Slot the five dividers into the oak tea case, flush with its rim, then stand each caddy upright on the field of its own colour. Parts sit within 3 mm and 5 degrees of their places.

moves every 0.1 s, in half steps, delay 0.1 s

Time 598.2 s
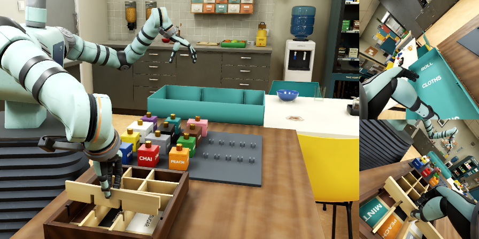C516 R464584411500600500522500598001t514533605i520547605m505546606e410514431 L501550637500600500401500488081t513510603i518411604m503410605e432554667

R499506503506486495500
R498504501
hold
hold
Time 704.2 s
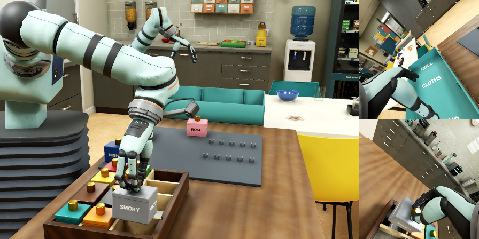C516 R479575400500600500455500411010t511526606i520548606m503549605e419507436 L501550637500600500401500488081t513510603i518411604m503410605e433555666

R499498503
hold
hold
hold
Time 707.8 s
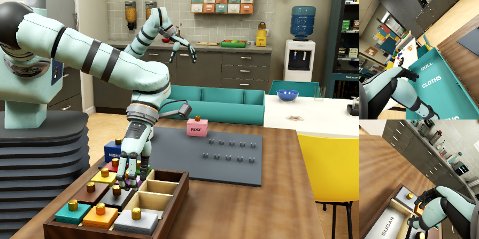C516 R477580417503600503459504409034t512516605i520561605m503564605e416508434 L501550637500600500401500488081t513510603i518411604m503410605e433555666

R488494620501502502500
R487496623501502502500t501500500
R486496626501502502500
R487496628e561482536
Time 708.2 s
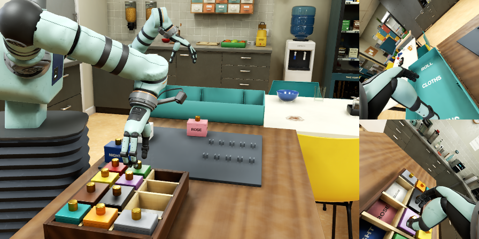C516 R475580443503600503458504409037t512514605i520564605m505564605e420506437 L501550637500600500401500488081t513510603i518411604m503410605e433555666

R487496628501502502500e569484545
R488498629
R486498630501504502500
R484498627
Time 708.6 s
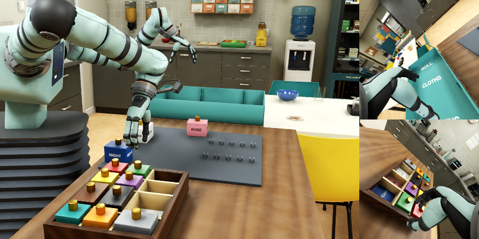C516 R472579471503600502458503409037t513514605i520564605m505564605e434503445 L501550637500600500401500488081t513510603i518411604m503410605e433555666

R486500626501502502500
R487500623
R486500621501502502500
R487502619
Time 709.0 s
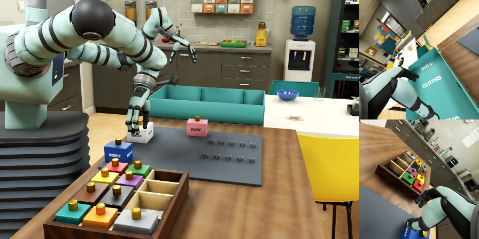C516 R470579498502600501456501410037t513514605i520564605m505564605e450504460 L501550637500600500401500488081t513510603i518411604m503410605e433555666

R487502614502502504500
R485502611
R486502608503502501500
R488504603
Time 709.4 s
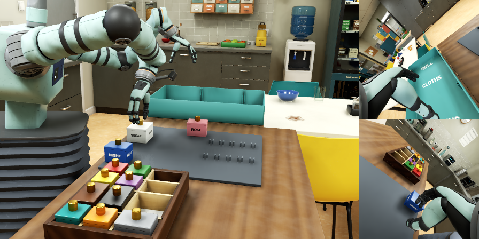C516 R467580523501600500455500411037t513514605i520564605m505564605e462508480 L501550637500600500401500488081t513510603i518411604m503410605e433555667

R489506594500502500500
R490506578
R490506560
R493506541503502501500
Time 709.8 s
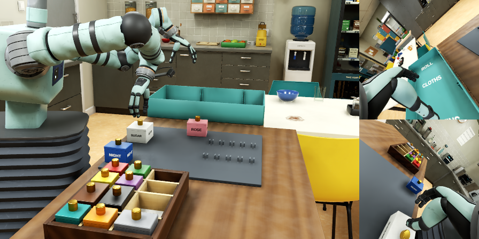C516 R466581543501600499454499411037t513514605i520564605m505564605e467512499 L501550637500600500401500488081t513510603i518411604m503410605e433555667

R495504527
R497504517
R496504511
R498504505
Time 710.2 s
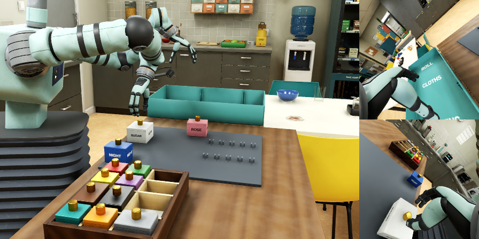C516 R465583550500600500453500412037t513514605i520564605m505564605e467514505 L501550637500600500401500488081t513510603i518411604m503410605e433555667

R498504501
hold
hold
hold
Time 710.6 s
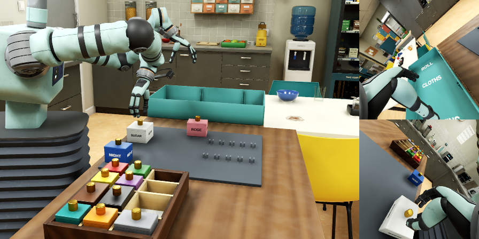C516 R465584551500600500453500411037t513514605i520564605m505564605e468515506 L501550637500600500401500488081t513510603i518411604m503410605e433555667

hold
R498498496
R497500495
R497500495
R498498496
hold
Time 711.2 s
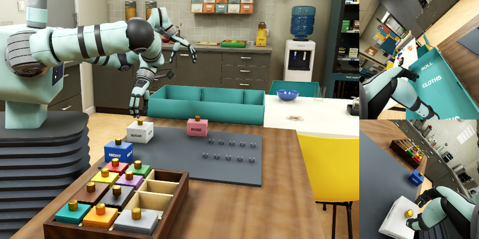C516 R465584551500600500453500411037t513514605i520564605m505564605e468516506 L501550637500600500401500488081t513510603i518411604m503410605e433555667

hold
R497506499t500506500i500496501m500495500
R498514501
R498522501i500496500m500495500
R497526499t500505500i500494500m500495500
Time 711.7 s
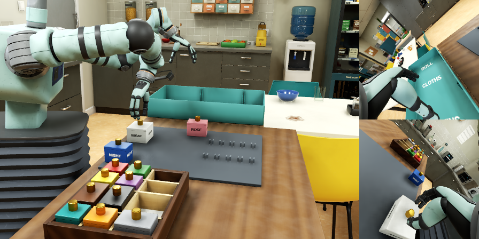C516 R465586551500600500453500412030t513518605i520561606m505560605e468517506 L501550637500600500401500488081t513510603i518411604m503410605e433555667

R498520496t500505500i500494500m500495500
R498512496t500505500i500495500m500495500
R497506499t500505500i500494500m500495500
R497500499t500505500i500494500m500495500
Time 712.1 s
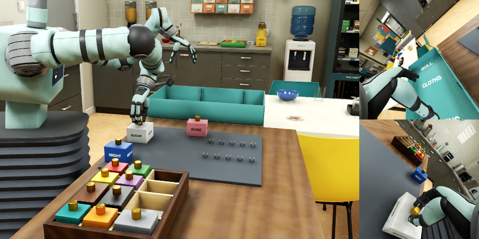C516 R465591551500600500453500412019t513523605i520555606m505555605e468520507 L501550637500600500401500488081t513510603i518411604m503410605e433555667

Rt500505500i500496500m500500499
Ri500500499m500501500
Rt499508499i498496499m499496500
Rt500513497i498493498m499493497
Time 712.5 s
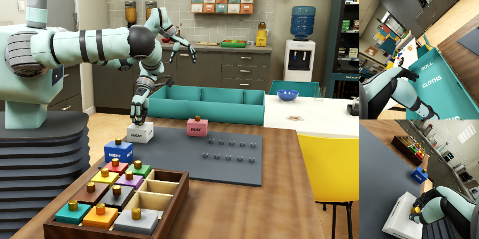C516 R465591551500600500453500412013t513527605i520552606m505553605e468520507 L501550637500600500401500488081t513510603i518411604m503410605e433555667

Rt499513496i498493498m499493497
Rt499513496i498493498m499493497
Rm499493497
hold
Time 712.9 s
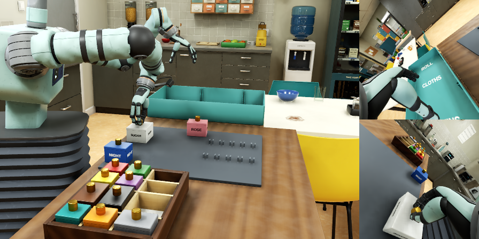C516 R465591551500600500453500411010t512528605i518551606m503552605e468520507 L501550637500600500401500488081t513510603i518411604m503410605e433555667

Rt501512496
hold
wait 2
R498470496
R499440489e496466486
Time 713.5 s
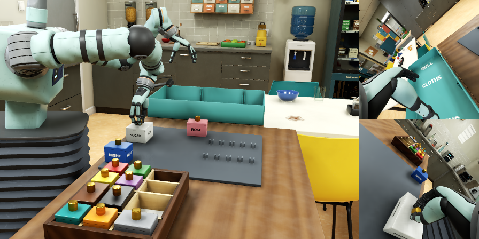C516 R465591551500600500453500411010t511528605i517551606m502551605e468520507 L501550637500600500401500488081t513510603i518411604m503410605e433555667

R503422468
R504414443
R508426417
R512444397
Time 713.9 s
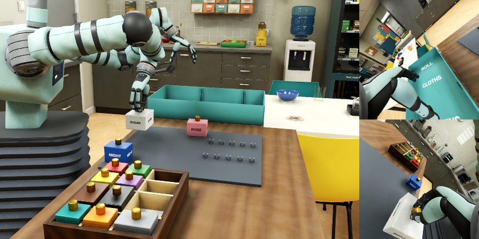C516 R466576545500600501453501411010t511528605i517551606m502551605e466509499 L501550637500600500401500488081t513510603i518411604m503410605e433555667

R513460386
R515474381
R515484376
R514492374
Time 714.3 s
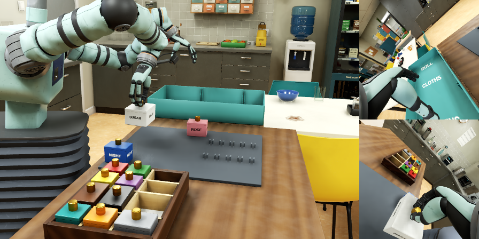C516 R469567521500600501453501412010t511528605i517551606m502551605e458499477 L501550637500600500401500488081t513510603i518411604m503410605e433555667

R515496372
R515496372
R515496372
R515498372497502499500
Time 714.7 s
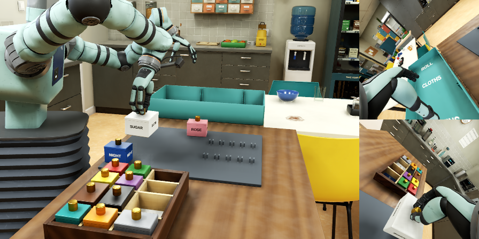C516 R473566493500600501453501412010t511528605i517551606m502551605e445496458 L501550637500600500401500488081t513510603i518411604m503410605e433555667

R515498372
R515498372
R516498373
R515498376
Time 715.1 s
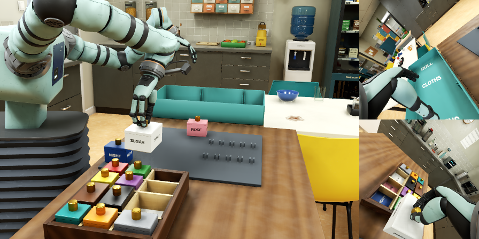C516 R477566465500600502452501412010t511528605i517551606m502551605e431497446 L501550637500600500401500488081t513510603i518411604m503410605e433555666

R515502381
R513504386
R510508394e488524484
R509512405
